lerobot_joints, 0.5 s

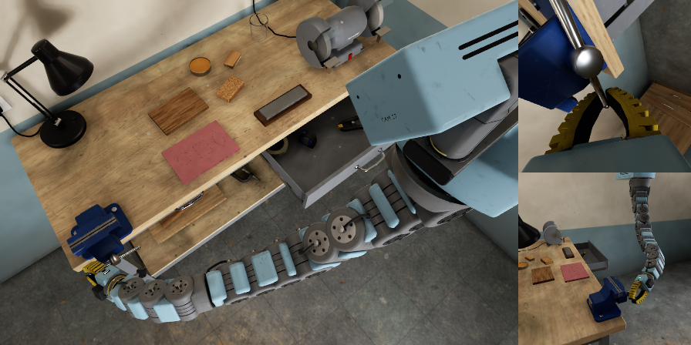R joints 17 15 2 11 -55 -16 6, 787 -442 213, 42 -81 -40, 25 53 -81, 8. Torso joints 332. Base. Camera 502 40 1222, -27 -38 -88, -80 61 -2
{"j1.pos": 17.4, "j2.pos": 15.3, "j3.pos": 1.8, "j4.pos": 10.6, "j5.pos": -55.4, "j6.pos": -15.5, "j7.pos": 6.1, "grip.pos": 9, "t1.pos": 332.3, "forward.pos": 0.0, "left.pos": 0.0, "turn_left.pos": 0.0}

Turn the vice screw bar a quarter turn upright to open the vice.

{"j1.pos": 17.0, "j2.pos": 15.0, "j3.pos": 1.3, "j4.pos": 12.2, "j5.pos": -56.0, "j6.pos": -18.2, "j7.pos": 22.9, "grip.pos": 8, "t1.pos": 332.4, "forward.pos": 0.0, "left.pos": 0.0, "turn_left.pos": 0.0}
